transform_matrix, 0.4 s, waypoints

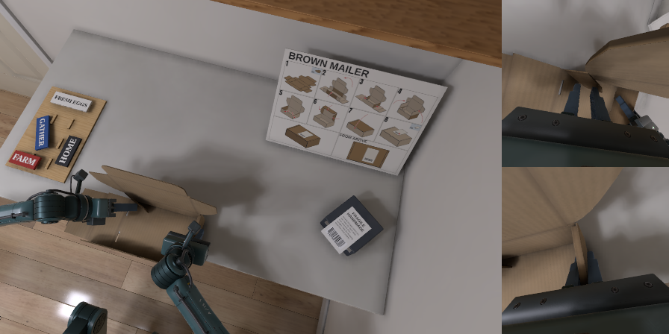R 556 -188 828, 57 5 -82, 9 -100 0, 9. L 551 14 852, 41 -51 -76, 12 -79 60, 19. Base. Camera 452 -385 1792, 33 12 -93, 36 -93 0
right matrix: 0.816 0.086 0.572 0.556 0.069 -0.996 0.051 -0.188 0.574 -0.002 -0.819 0.828; gripper: 0.009
left matrix: 0.904 0.121 0.411 0.551 0.338 -0.791 -0.510 0.014 0.263 0.599 -0.756 0.852; gripper: 0.019
base: 0.000 0.000 0.000

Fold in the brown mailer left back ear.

right matrix: 0.816 0.082 0.572 0.556 0.064 -0.997 0.051 -0.188 0.574 -0.005 -0.819 0.825; gripper: 0.006
left matrix: 0.902 0.127 0.413 0.569 0.339 -0.800 -0.495 0.009 0.268 0.587 -0.764 0.851; gripper: 0.020
